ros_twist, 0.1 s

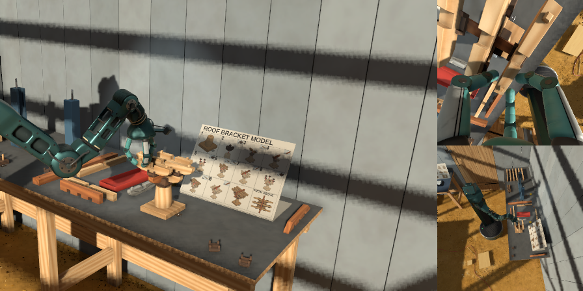R 477 327 197, 2 4 -100, -49 -87 -4, 33, tips 0 -32 152, 17 10 150, -19 11 150. Base. Camera 797 -1053 696, -4 96 -29, 100 6 7

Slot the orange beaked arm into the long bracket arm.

twist: {linear: {x: 0.000, y: 0.000, z: 0.000}, angular: {x: 0.00, y: 0.00, z: 0.00}}
gripper: {position: 0.035}
thumb: {thumb_x: 0.000, thumb_y: 0.000, thumb_z: 0.000}
index: {index_x: 0.000, index_y: 0.000, index_z: 0.000}
middle: {middle_x: 0.003, middle_y: -0.004, middle_z: 0.011}
cmd_vel: {linear: {x: 0.000, y: 0.000}, angular: {z: 0.00}}
